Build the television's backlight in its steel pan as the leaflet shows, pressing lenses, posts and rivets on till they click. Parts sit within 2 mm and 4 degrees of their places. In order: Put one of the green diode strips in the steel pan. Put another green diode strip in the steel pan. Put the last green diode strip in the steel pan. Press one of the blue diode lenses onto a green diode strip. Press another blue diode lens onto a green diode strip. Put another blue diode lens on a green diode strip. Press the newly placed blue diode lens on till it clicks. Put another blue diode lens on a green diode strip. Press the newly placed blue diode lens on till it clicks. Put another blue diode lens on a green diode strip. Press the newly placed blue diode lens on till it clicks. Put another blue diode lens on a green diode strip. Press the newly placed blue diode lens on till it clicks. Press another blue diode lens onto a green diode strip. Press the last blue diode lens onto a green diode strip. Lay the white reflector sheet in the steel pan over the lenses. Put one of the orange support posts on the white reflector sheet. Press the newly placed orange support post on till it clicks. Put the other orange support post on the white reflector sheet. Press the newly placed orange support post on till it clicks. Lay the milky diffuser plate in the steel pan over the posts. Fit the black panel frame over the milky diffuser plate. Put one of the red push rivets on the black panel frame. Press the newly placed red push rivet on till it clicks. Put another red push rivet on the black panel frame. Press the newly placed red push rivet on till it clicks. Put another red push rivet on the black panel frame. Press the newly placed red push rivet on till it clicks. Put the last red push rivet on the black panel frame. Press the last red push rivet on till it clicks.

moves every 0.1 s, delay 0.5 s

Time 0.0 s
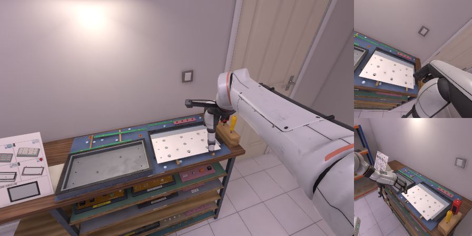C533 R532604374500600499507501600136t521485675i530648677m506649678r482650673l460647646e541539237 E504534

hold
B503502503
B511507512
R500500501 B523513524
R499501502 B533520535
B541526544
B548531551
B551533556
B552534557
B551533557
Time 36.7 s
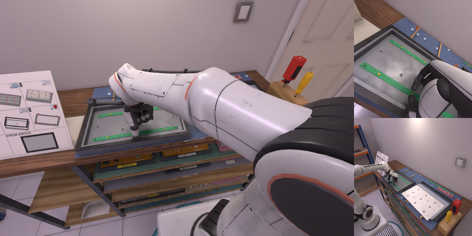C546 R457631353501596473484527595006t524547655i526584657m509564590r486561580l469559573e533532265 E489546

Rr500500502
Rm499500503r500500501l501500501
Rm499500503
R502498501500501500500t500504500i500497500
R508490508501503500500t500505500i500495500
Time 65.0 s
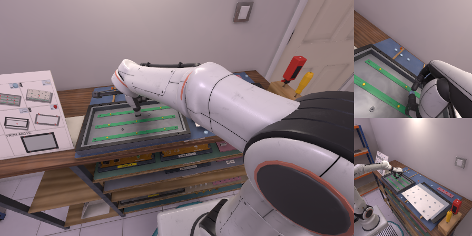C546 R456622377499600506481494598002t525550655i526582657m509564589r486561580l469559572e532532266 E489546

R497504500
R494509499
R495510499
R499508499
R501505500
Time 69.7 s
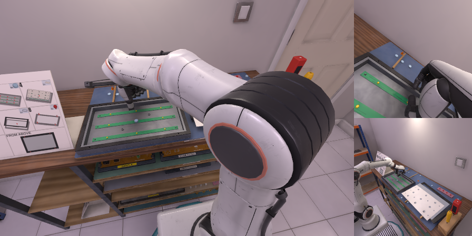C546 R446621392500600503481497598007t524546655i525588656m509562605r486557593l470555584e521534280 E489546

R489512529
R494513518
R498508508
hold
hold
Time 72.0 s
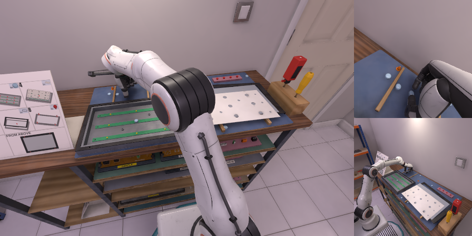C546 R431633425500600504481496598007t524546655i525588656m509562605r486557594l470555584e502548308 E489546

Rt500504500i500495500
Rt500503500i501495500
Ri501495500
Rt500499500i500498500
Rt500500498i500498498m500500499r500500499
Rt500503498i500497497m500500496r500501496l500501497
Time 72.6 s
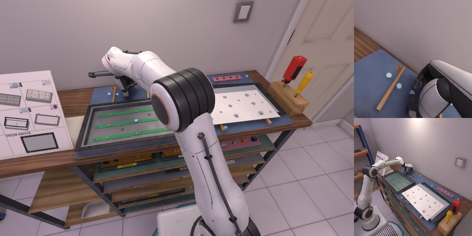C546 R431633425500600504481496598002t524550655i525585657m509562605r486557594l470555584e502548308 E489546

Rm500500495r500500496l501500496
Rt501505498i501496498m500500495r500500496l501501496
Ri501496499m500500495r500500496l501501496
Rt500503499i500498499m500500496r499500496
Rt500503499m500500496r499501496l500501497
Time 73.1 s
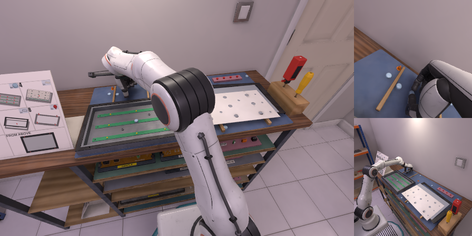C546 R431633425500600504481496598001t524550654i526582657m509562605r486557593l470555584e502548308 E489546

R501497500m500501497
R501495500r500502498
R501488497
R501479493
R500473482i501497499
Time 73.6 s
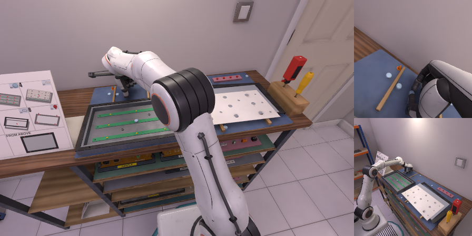C546 R431633425500600504481496598001t524550654i526582657m509562597r486557586l470557578e502548308 E489546

R499475468m500500501
R497479457
R497486451t501504499i500496499m500500499l500500499
R497493448t501504498i500496498m500500498r500501498l500501498
R498498448t501505498i501495498m500501496r499501497
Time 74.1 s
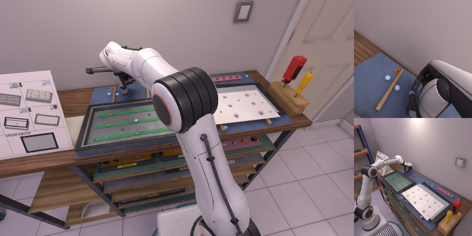C546 R431627423500600504481496598001t524550654i526582657m509563594r486559584l470557576e503547306 E489546

R498500448r499501497l500501498
R497501447t501506497i501494497m500501497r500501497l500501498
R497504448r500501498
R497507449t501507497
R498511458498500500500m500500499l501500499
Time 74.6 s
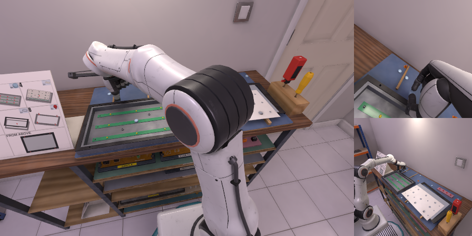C546 R429619399499600505481495598001t525550655i525582657m509563593r486560583l469558575e510538291 E489546

R499515470
R500514483
hold
hold
Rt501505498i501495498
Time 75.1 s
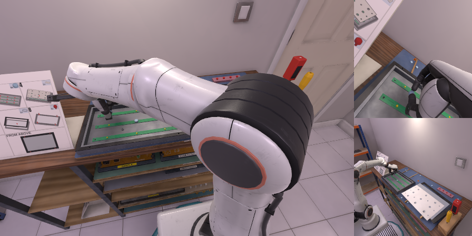C546 R427621371499600506481494598002t525550655i525582657m509564590r486561580l469559573e519534277 E489546

Rt500503499i500497499m500500502r500500501l501500501
Rm500499503r500499502l501499502
R501500499m500499504r500499503l501499503
R498505499i501497498m500499503r500499503l501499503
R495509499
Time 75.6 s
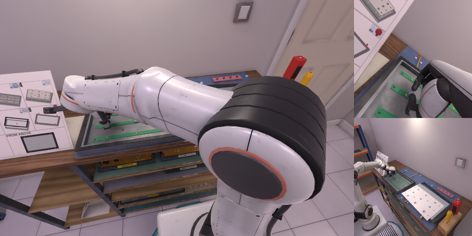C546 R427626365499600504481496598002t525550655i525582657m509564589r486561580l469559572e520533274 E489546

R496510500
R499507500
R501504500
R502503500
R502503499m500500501
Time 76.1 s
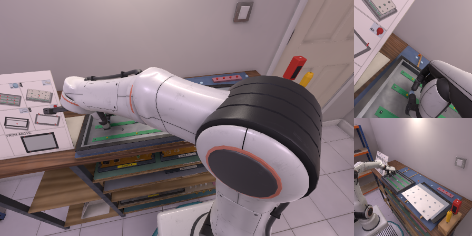C546 R426627365500600504481496598001t524550655i526582657m509563593r486559583l469558576e520533275 E489546

R501503499
hold
Ri500496499
Rt501504498m500500499r500500499l500500499
Rt501505498i500495498m500501497r500501498l500501498
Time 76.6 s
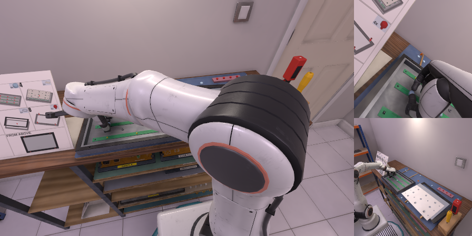C546 R425631365500600504481496598001t524550655i526582657m509563594r486559584l470558576e518534276 E489546

Rt501507497i501493497
R501503500t502513494i502488494m500500499
R501505500t503518491i504483491
R501508499m500500499r499501498l501500499
R501510499t503518491m500501498
